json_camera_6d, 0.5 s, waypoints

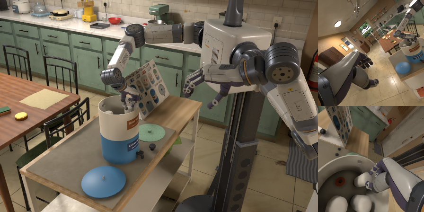R -148 1 1387, -3 87 49, 74 -31 60, 13, tips 13 27 124, 15 66 126, 7 44 74, -10 40 66, -22 39 60. L 114 -23 749, -40 70 59, 81 57 -13, 50, tips 15 -14 125, 21 -79 125, 4 -79 125, -13 -80 121, -27 -82 110. Base. Camera 1776, 3 -87 -49
{"right": {"position": [-0.148, 0.001, 1.387], "rotation": [-0.671, -0.385, 0.634, 0.741, -0.310, 0.596], "gripper": 0.013, "thumb": [0.013, 0.027, 0.124], "index": [0.015, 0.066, 0.126], "middle": [0.007, 0.044, 0.074], "ring": [-0.010, 0.040, 0.066], "little": [-0.022, 0.039, 0.060]}, "left": {"position": [0.114, -0.023, 0.749], "rotation": [0.428, -0.429, 0.796, 0.811, 0.570, -0.129], "gripper": 0.050, "thumb": [0.015, -0.014, 0.125], "index": [0.021, -0.079, 0.125], "middle": [0.004, -0.079, 0.125], "ring": [-0.013, -0.080, 0.121], "little": [-0.027, -0.082, 0.110]}, "base": [0.000, 0.000, 0.000]}

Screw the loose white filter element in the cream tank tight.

{"right": {"position": [-0.150, 0.005, 1.390], "rotation": [0.412, -0.441, 0.797, 0.911, 0.222, -0.348], "gripper": 0.012, "thumb": [0.016, 0.028, 0.124], "index": [0.015, 0.066, 0.125], "middle": [0.006, 0.043, 0.074], "ring": [-0.010, 0.040, 0.065], "little": [-0.021, 0.039, 0.060]}, "left": {"position": [0.112, -0.023, 0.749], "rotation": [0.427, -0.430, 0.795, 0.812, 0.569, -0.129], "gripper": 0.050, "thumb": [0.015, -0.014, 0.125], "index": [0.021, -0.079, 0.125], "middle": [0.004, -0.079, 0.125], "ring": [-0.013, -0.080, 0.122], "little": [-0.027, -0.082, 0.110]}, "base": [0.000, 0.000, 0.000]}
